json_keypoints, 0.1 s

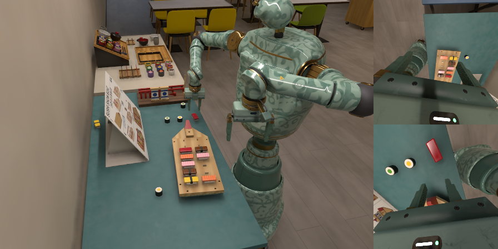R 254 -331 884, 0 -1 -100, -89 46 0, 46. L 439 305 1170, -1 0 -100, 86 -50 0, 110. Base. Camera 966 828 1713, -41 -71 -57, -87 49 1
{"right": {"points": [253.8, -330.5, 1004.0, 283.1, -346.4, 884.1, 224.3, -316.1, 883.9]}, "left": {"points": [439.4, 304.8, 1290.5, 494.9, 271.8, 1170.2, 382.5, 337.2, 1170.7]}, "base": [0.0, 0.0, 0.000]}

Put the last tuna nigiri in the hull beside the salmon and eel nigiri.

{"right": {"points": [224.7, -372.3, 974.7, 256.3, -383.4, 854.8, 192.9, -364.9, 854.6]}, "left": {"points": [439.6, 304.7, 1290.4, 495.2, 271.9, 1170.1, 382.8, 337.3, 1170.6]}, "base": [0.1, 0.1, 0.000]}
